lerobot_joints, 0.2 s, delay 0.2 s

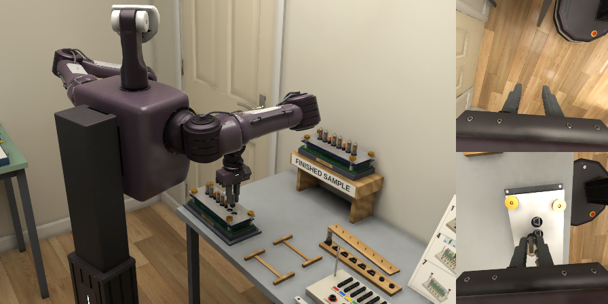R joints 95 24 -114 111 -68 -3 101, 387 -68 906, 0 0 -100, -96 28 0, 17. L joints 120 71 -133 105 -74 5 -148, 428 393 962, 0 0 -100, -100 -1 0, 36. Torso joints 780. Base. Camera -716 -944 1741, 70 57 -42, 63 -77 1
{"right_j1.pos": 95.4, "right_j2.pos": 24.1, "right_j3.pos": -114.0, "right_j4.pos": 111.0, "right_j5.pos": -67.9, "right_j6.pos": -3.1, "right_j7.pos": 101.3, "right_grip.pos": 15, "left_j1.pos": 120.4, "left_j2.pos": 71.1, "left_j3.pos": -133.2, "left_j4.pos": 105.4, "left_j5.pos": -73.9, "left_j6.pos": 5.2, "left_j7.pos": -147.8, "left_grip.pos": 32, "t1.pos": 780.3, "forward.pos": 0.0, "left.pos": 0.0, "turn_left.pos": 0.0}

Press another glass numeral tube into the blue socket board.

{"right_j1.pos": 95.1, "right_j2.pos": 24.2, "right_j3.pos": -114.0, "right_j4.pos": 111.8, "right_j5.pos": -68.0, "right_j6.pos": -3.6, "right_j7.pos": 101.9, "right_grip.pos": 8, "left_j1.pos": 120.4, "left_j2.pos": 71.1, "left_j3.pos": -133.2, "left_j4.pos": 105.4, "left_j5.pos": -73.9, "left_j6.pos": 5.2, "left_j7.pos": -147.8, "left_grip.pos": 32, "t1.pos": 780.3, "forward.pos": 0.1, "left.pos": 0.0, "turn_left.pos": 0.0}
